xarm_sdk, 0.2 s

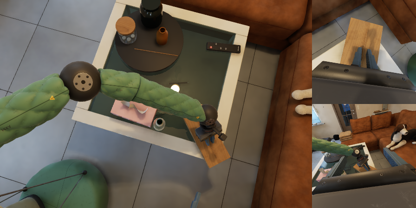R 786 -189 863, 78 59 -19, 61 -79 8, 110. L 945 -68 516, -3 -59 -81, -100 4 0, 15. Camera 717 63 1481, 9 16 -98, 88 -48 0
right.set_servo_cartesian([785.6, -188.7, 863.4, 157.1, -78.2, 60.4])
right.set_gripper_position(850)
left.set_servo_cartesian([944.8, -67.8, 516.1, 179.8, -36.0, -92.5])
left.set_gripper_position(117)

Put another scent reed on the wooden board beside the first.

right.set_servo_cartesian([785.0, -188.6, 864.0, 156.5, -78.1, 60.9])
left.set_servo_cartesian([944.9, -25.3, 539.4, 180.0, -36.0, -88.0])
